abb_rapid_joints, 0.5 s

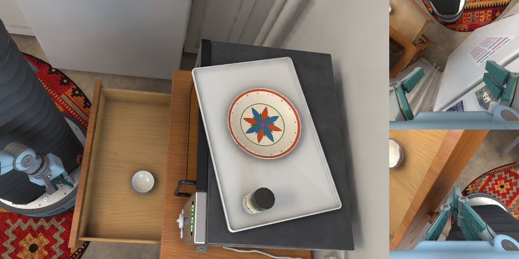R joints -42 7 91 -20 -40 -58, 71 -320 705, 20 -30 -93, -95 17 -25, 0. L joints 105 -14 3 4 -107 14, 538 85 1245, 0 0 -100, 0 100 0, 120. Torso joints 459. Camera 129 -647 1784, 32 17 -93, 73 -67 13
T_ROB_R: MoveAbsJ [-42.1,7.2,90.6,-20.3,-40.0,-58.1], vmax, fine, tool0;
T_ROB_R: g_MoveTo 0.0;
T_ROB_L: MoveAbsJ [104.6,-13.8,2.7,3.6,-107.0,14.5], vmax, fine, tool0;
T_ROB_L: g_MoveTo 120.0;
Set_torso [459.4];

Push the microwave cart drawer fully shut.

T_ROB_R: MoveAbsJ [-41.8,7.1,90.2,-20.4,-39.9,-58.1], vmax, fine, tool0;
T_ROB_R: g_MoveTo 0.1;
T_ROB_L: MoveAbsJ [104.6,-13.8,2.9,3.6,-107.1,14.5], vmax, fine, tool0;
